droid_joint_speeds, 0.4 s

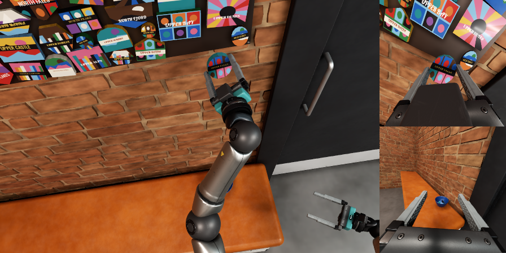R joints -8 29 10 82 -61 70 -100, 386 -204 852, 53 84 -7, 85 -53 3, 80. L joints 98 10 -40 66 15 -76 65, 659 104 1422, 99 8 -14, 14 -85 51, 68. Torso joints 248. Camera 154 179 2045, 48 3 -88, -12 -99 -11

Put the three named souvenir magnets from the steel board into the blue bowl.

[0.00, 0.00, 0.00, 0.00, 0.00, 0.00, 0.00, 0.00, -0.50, 0.22, 0.08, 0.68, 0.15, -0.44, 0.06, 0.27, 0.000]
